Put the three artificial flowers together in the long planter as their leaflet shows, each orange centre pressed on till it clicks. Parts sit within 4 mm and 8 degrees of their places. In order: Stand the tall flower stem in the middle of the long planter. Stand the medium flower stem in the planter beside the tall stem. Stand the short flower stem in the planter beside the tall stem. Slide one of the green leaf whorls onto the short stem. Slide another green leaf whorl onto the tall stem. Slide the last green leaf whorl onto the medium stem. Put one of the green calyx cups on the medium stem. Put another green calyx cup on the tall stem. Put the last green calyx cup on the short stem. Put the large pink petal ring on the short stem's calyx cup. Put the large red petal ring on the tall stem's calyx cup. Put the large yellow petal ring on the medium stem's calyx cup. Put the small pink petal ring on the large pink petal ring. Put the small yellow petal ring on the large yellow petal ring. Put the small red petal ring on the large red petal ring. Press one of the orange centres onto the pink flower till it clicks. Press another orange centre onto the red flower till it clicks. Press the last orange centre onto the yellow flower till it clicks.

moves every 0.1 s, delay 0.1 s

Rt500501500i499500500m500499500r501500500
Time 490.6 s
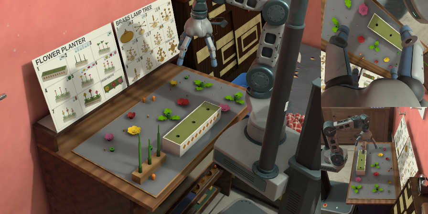C534 R537693622500600500426500433161t500407658i593500658m500593658r407500658e604637600

R497500495t500512500i488500500m500488500r512500500
R493500487
R493500486t500511499i489500499m500489499r511500499
R496500492t500511499i490500499m500490499r510500499
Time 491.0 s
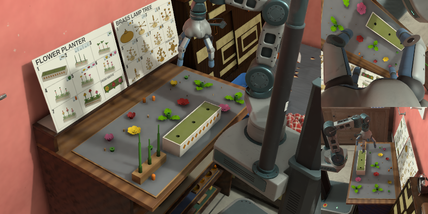C534 R535693619500600500426500433146t500418658i583500658m500583658r417500658e604637600

Rt500511500i489500500m500489500r511500500
Rt500512500i488500500m500488500r512500500
Rt500513500i488500500m500488500r512500500
Rt500512500i488500500m500488500r512500500
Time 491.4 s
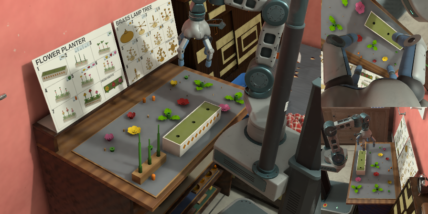C534 R535693618500600500426500433120t500432657i570500658m500570658r430500658e603637600

R500495500t500512500i488500500m500488500r512500500e500495501
R500487500t500512500i488500500m500488500r512500500e500486501
R500479500t500512500i488500500m500488500r512500500e500480500
R500475500t500512500i488500500m500488500r512500500e501478500
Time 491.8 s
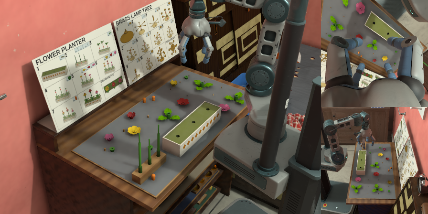C534 R535690618500600500426500433090t500447657i556500658m500556658r444500658e603635600

R500476500t500512500i488500500m500488500r512500500e500478500
R501480500t500512500i488500500m500488500r512500500e500479500
R500489500t500512500i488500500m500488500r512500500e500487500
Rt500512500i487500500m500487500r513500500
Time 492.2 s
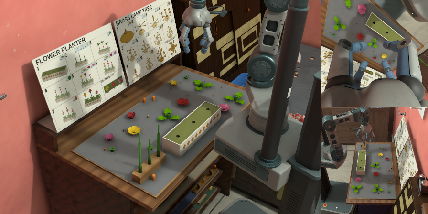C534 R535680618500600500426500433061t500462657i542500658m500542658r458500658e603625600

Rt500512500i487500500m500487500r513500500
Rt500505500i487500500m500487500r513500500
Rt500505500i494500500m500494500r506500500
Rt500502500i495500500m500495500r505500500
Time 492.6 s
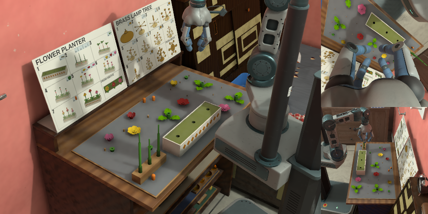C534 R535680618500600500426500433035t500474658i527500658m500527658r473500658e603624600

Rt500505499i496500498m500496498r504500498
R498500499t500501499i498500499m500498499r502500499
R490502494500502500500t500499500i499500500m500499500r501500500
R475505485499505500500t500499501
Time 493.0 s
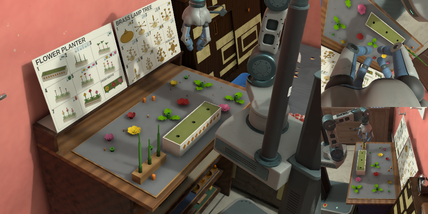C534 R534680617500600500426500433027t500477657i524500657m500524657r476500657e603624600

R459509473499508500500
R446513460498510500500
R438517445498513500500
R435522430499515499500
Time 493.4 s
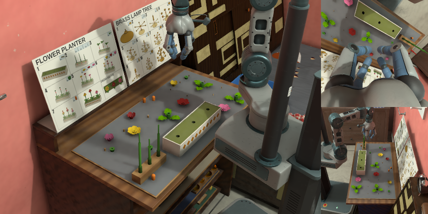C534 R515685604500600498417499443029t500477658i524500657m500524657r476500657e589624601

R439526415500516499500
R446528405500516500500
R458529401501515501500
R470530403501515501500
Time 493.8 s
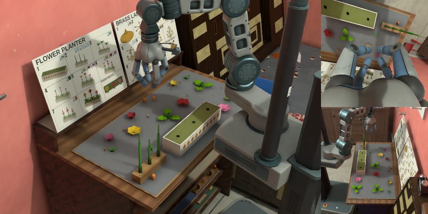C534 R490696567502600498407501464028t500477658i524500657m500524657r476500657e561626592

R482528410501513502500
R491524424501511502500e473513460
R498518442500508502500
R501512465500505502500
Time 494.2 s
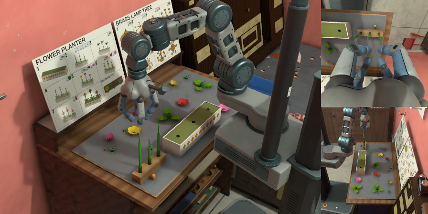C534 R483708529501600500401501483028t500477658i524500657m500524657r476500657e542632569

R500505484
R500501496
R500500500499500500500
hold
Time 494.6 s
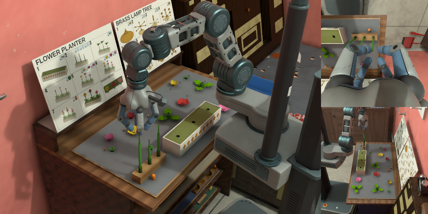C534 R483710525500600500401500485028t500477658i524500657m500524657r476500657e541633567

R500500501
R501505503
R502512504
R501521504
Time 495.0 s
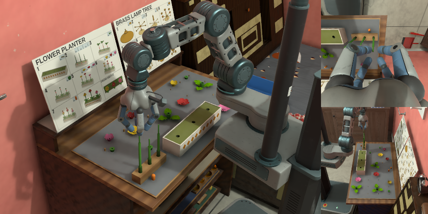C534 R484711526500600500401500485028t500477658i524500657m500524657r476500657e541633567

R501529503
R501533502
R500534501
R500529501
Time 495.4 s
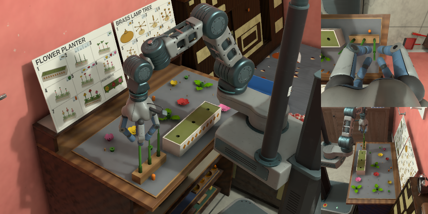C534 R484724527500600500401500485028t500477658i524500657m500524657r476500657e540635567

R500522500
R501513500
hold
hold
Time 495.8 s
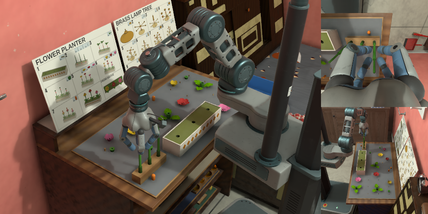C534 R484732527500600500401500485028t500477658i524500657m500524657r476500657e537637565

hold
Rt500503500i498500500m500498500r502500500
Rt500506500i495500500m500495500r505500500
Ri495500500m500495500r505500500
Rt500506500i495500500m500495500r505500500
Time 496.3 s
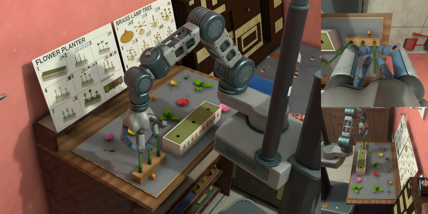C534 R484732527500600500401500485022t500481658i521500658m500521658r479500658e537637565

Rt500506500i495500500m500495500r505500500
Rt500506500i495500500m500495500r505500500
Rt500506500i495500500m500495500r505500500
Rt500506500i495500500m500495500r505500500
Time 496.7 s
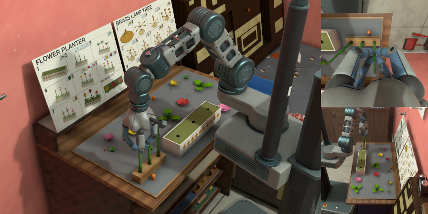C534 R484732527500600500401500485009t500488658i516500658m500516658r484500658e537637565

Ri495500500m500497500r505500500
Rt500501499i494500500m500500499r501500500
Ri494500499
Rt500504498i498500498m500496498r503500498
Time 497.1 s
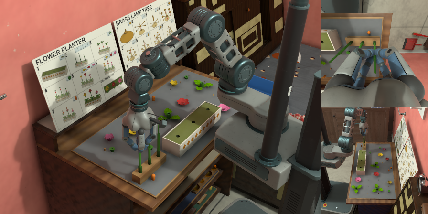C534 R484732527500600500401500485007t500490659i512500659m500515658r486500659e537637565

Rt500508497i495500497m500491497r509500496
Ri495500497
Rt500506497i494500497
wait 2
R500491500
R500481500i494500497m500492496r508500496
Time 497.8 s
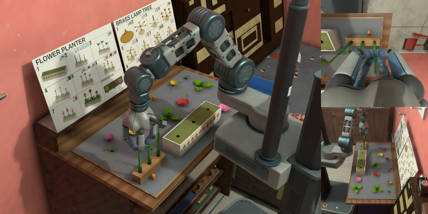C534 R484732527500600500401500485005t500491658i511500658m500514658r487500658e537637565

R500471501t500506497
R500466504i493500497m499491496
R499471512r509500496
R499480522t500507497i492500496m499490495r510500495
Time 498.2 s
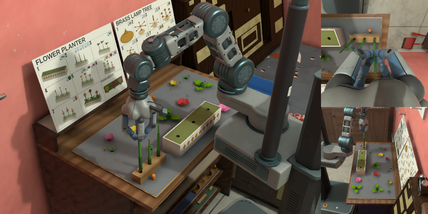C534 R484719528500600500401500485004t500491658i511500658m500514658r487500658e540634567

R499485535m499490495
R500487544m499490495
R502487550m499490495
R504488551
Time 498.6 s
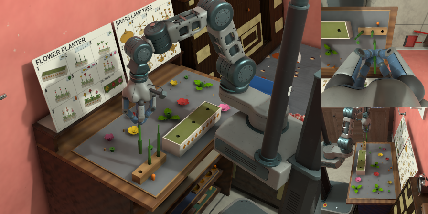C534 R484713544500600500401500485004t500491659i510500658m500514658r487500658e545631575

R507488551
R511489550
R517489547
R524490545
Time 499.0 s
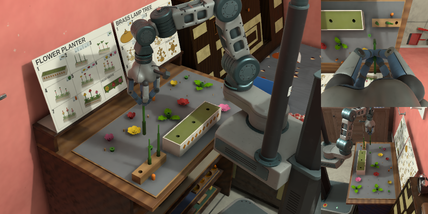C534 R488708565500600499401500485004t500491659i510500658m500514658r487500658e554628586

R531492541
R536494536
R541496530
R545497525i493501496m499490495r510501495
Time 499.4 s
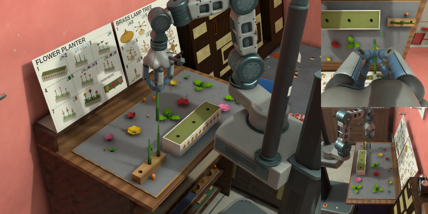C534 R502705582499600500401499485004t500491659i510500658m500514658r487500658e569625595

R548498521i493501496m499490495r510501495
R549500518i493501496m499490495r510501495
R548501515i493501496m499490495r510501495
R545501512i493501496m499490495r510501495
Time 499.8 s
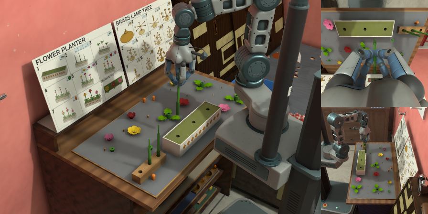C534 R522705591499600500401499485004t500491659i510500658m500514658r487500658e590624600

R536502508i493501496m499490495r510501495
R525504505i493501497m499490495r510501495
R512503503i493501497m499490495r510501495
R504501501i493501497m498490495r510501495
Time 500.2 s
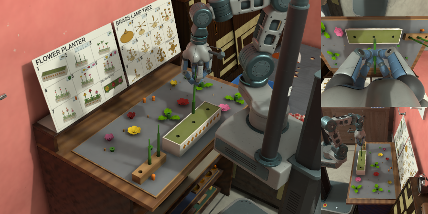C534 R536706594499600500401499485004t500491659i511500658m500514658r487500658e606625603

Ri493501496m498490495r510501495
Ri493501496m498490495r510501495
R500501500i493501496m498489495r510501495
R500508500i493501497m498489495r510501495
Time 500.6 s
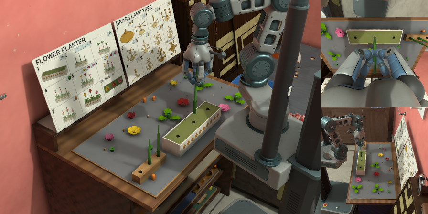C534 R536706594500600500401500485004t500491659i510500658m500514658r487500658e606625603

R501516500501500501500i493501497m498489495r510501495
R501519499i493501497m498489495r510501495
R501518499i493501496m498489494r510501495
R500514500i493501496m498489494r510501495
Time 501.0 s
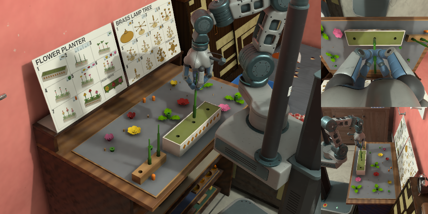C534 R537712594499600501401499485004t500491659i510500658m500514658r487500658e605625603

R500509500i493501496m498489494r510501495
R500505500i494501497m498490495r510501495
R500504500i494501497m498490495r510501495
R500505500i494501497m498489495r510501495
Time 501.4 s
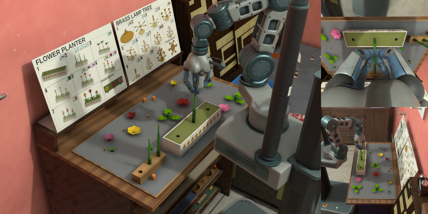C534 R537716594499600501401499485004t500491659i510500658m500514658r487500658e604625603

R500506500i494501497m498489495r510501495
Ri494501497m498489495r510501495
Ri494501497m498489495r510501495
Ri494501497m498489495r510501495
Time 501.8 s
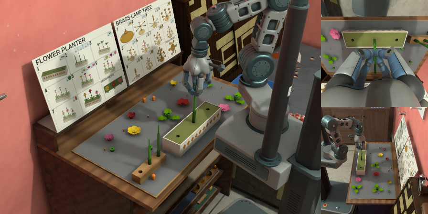C534 R537718594499600501401499485004t500491659i511500658m500514658r487500658e603624602

Ri494501497m498489495r510501495
R500501500i494501497m498489495r510501495
R500505500i494501497m498489495r510501495
R500510500i494501497m498489495r510501495
R500514500i494501497m498489494r510501495
R500515500i494501497m498489494r510501495
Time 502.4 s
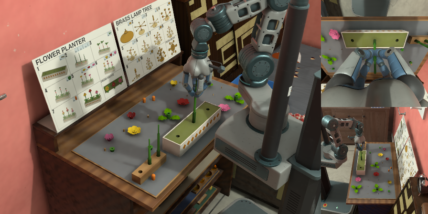C534 R537720594499600501401499485004t500491659i511500658m500514658r487500658e602624602

R500514500t499506497i494501497m498489494r510501495
R500512500t499506497i494501497m498489495r510501495
R501507500i494501497m498489495r510501495
Ri494501497m498489495r510501495
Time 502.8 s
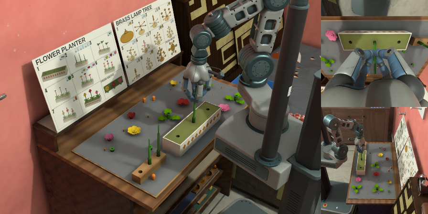C534 R537726594499600501401499485004t500491659i511500658m500514658r487500658e598624602

R500500500t499506497i494501497m498489495r510501495
Rt499506497i494501497m498489494r510501495
Rt499505498i496501498m498492496r508501497
Rt500502499i499500499m499497499r503500499
Rt500499500i501500500m500501500r499500500
Rt500497500i503500500m500503500r497500500
Rt500495500i505500500m500505500r495500500
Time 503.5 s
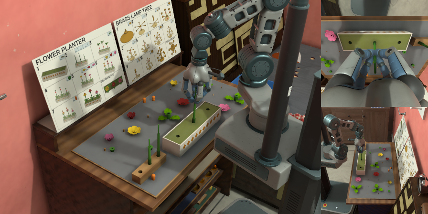C534 R537727594499600501401499485007t500490659i512500658m500515659r486500659e598624602

Rt500486500i512500500m500513499r487500499
Rt500488499i509500500m500508499r491500499
Rt500493499m500503499r496500499
hold
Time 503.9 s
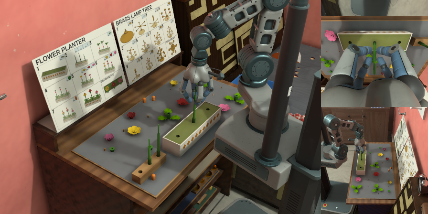C534 R537727594499600501401499485029t500477658i521500658m500525658r476500658e598624602

Rm500498500
hold
Rm500499500
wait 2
R500490500t500499500i501500500m500501500r499500500
R500478500
R500465500
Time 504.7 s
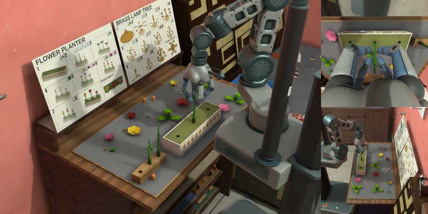C534 R537726594499600501401499485027t500477658i523500658m500523658r477500657e599624602

R500457500
R498460497
R494469493500500499500
R486482483
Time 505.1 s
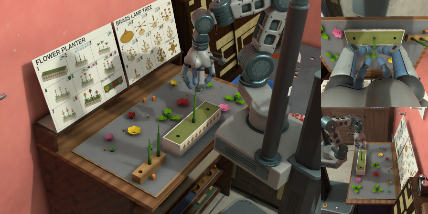C534 R536709593498600501401499485029t500476658i523500658m500524658r476500658e606625603

R477492472
R470499463
R467502458
R467506457
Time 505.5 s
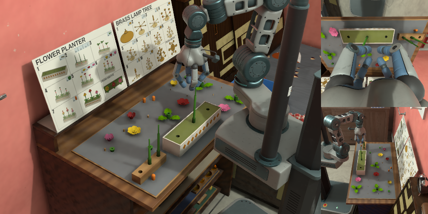C534 R528704583500600501401500485029t500476658i523500658m500524658r476500658e596624602

R466509457499500500500
R467514458
R467517459
R469519460
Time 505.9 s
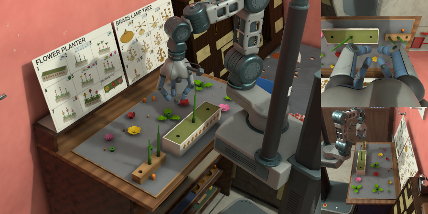C534 R513708565501600501401501485029t500476658i523500658m500524658r476500658e576624594

R471520464
R478520473
R487517483
R494509493
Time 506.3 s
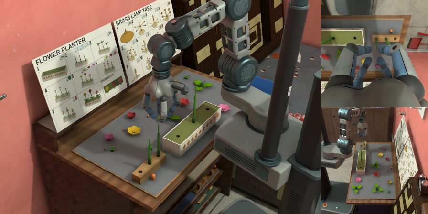C534 R501717549501600501401501485029t500476658i523500658m500524658r476500658e559626583

R498503498
R500500500499499500500
hold
hold
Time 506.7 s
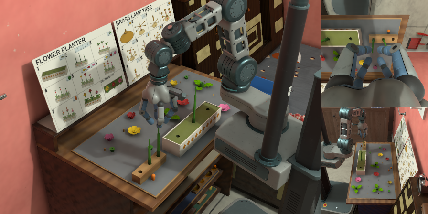C534 R500719547500600500401500485029t500476658i523500658m500524658r476500658e557626582

R501506503
R502513504
R502522504
R502528503e493507498
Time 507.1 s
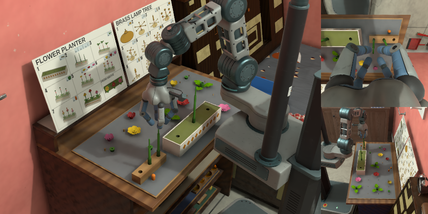C534 R500722548500600500401500484029t500476658i523500658m500524658r476500658e556627582

R501530501
R501529501
R500525500500500501500
R500518500
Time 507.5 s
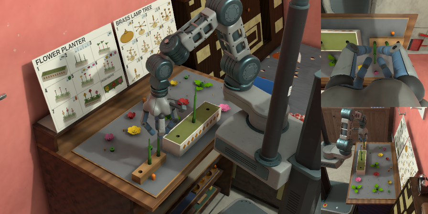C534 R500734549501600500401501484029t500476658i523500658m500524658r476500658e552630580

R500509500
hold
R500500500
hold
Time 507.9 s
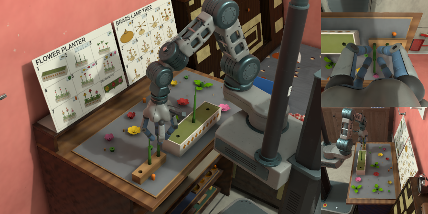C534 R500739549500600500401500484029t500476658i523500658m500524658r476500658e550631578

hold
hold
Rt500506500i494500500m500495500r505500500
hold
Rt500506500i494500500m500495500r505500500
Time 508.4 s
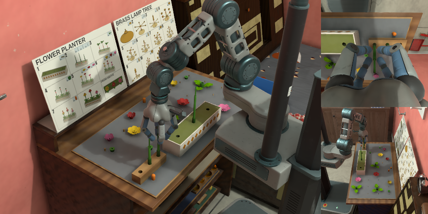C534 R500739549500600500401500484024t500479658i521500658m500522658r478500658e550631578

Rt500506500i494500500m500494500r505500500
Rt500506500i494500500m500494500r505500500
Rt500506499i494500499m500494500r505500500
Rt500507499i493500499m500494500r505500500
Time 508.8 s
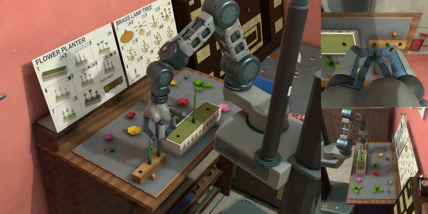C534 R500739549500600500401500484012t500486658i515500658m500516658r484500658e550631578

Rt500506500i494500500m500494500r505500500
Rt500501499i498500499m500498499r502500499
Rt500504497i494500496m500493496r506500496
Rt500506495i491500494m500490493r509500494
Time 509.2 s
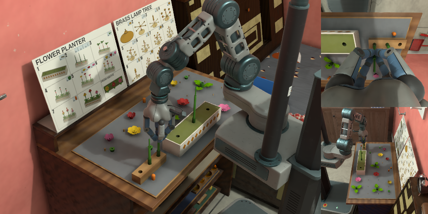C534 R500739549500600500401500484006t500489659i511500659m500513659r486500659e550631579

Ri492500495m500490494r509500495
Rt500505497i493500496m500491495r508500496
Rt500505498
hold
hold
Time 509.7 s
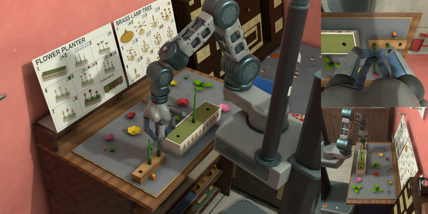C534 R500739549500600500401500484005t500489657i510500657m500513658r487500657e550631578

R500491500
R500481500
R501471501
R502465502
